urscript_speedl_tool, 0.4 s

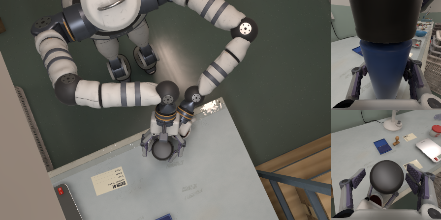R -20 1133 2, -6 70 -71, -100 0 9, 100. L -26 1248 1, -49 28 -83, -86 0 51, 71. Camera 1378, -1 99 12, 100 1 0

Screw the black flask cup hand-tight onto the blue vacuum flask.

speedl(in_tool([-0.002, -0.012, -0.008, 1.20, -0.01, -1.21]), a=5) # right
rq_move(43) # right
speedl(in_tool([0.000, 0.000, 0.000, 0.00, 0.00, 0.00]), a=5) # left
rq_move(124) # left
